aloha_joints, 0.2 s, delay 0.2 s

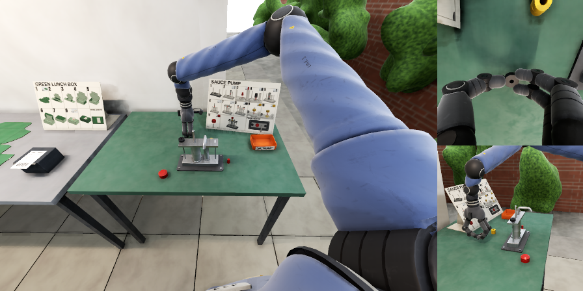R joints 109 21 -125 83 -65 22 -8, 885 -139 33, -2 0 -100, -93 36 2, 14, tips 0 -19 157, 15 18 159, -15 17 159. Torso joints 605. Camera 137 -33 607, 69 -26 -67, -36 -93 0
[1.909, 0.371, -2.180, 1.453, -1.133, 0.382, -0.138, 0.09, 0.000, -0.019, 0.157, 0.015, 0.018, 0.159, -0.015, 0.017, 0.159, 0.605]

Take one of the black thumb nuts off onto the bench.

[1.874, 0.371, -2.182, 1.451, -1.108, 0.341, -0.122, 0.00, 0.000, -0.010, 0.153, 0.015, 0.009, 0.155, -0.015, 0.008, 0.154, 0.605]
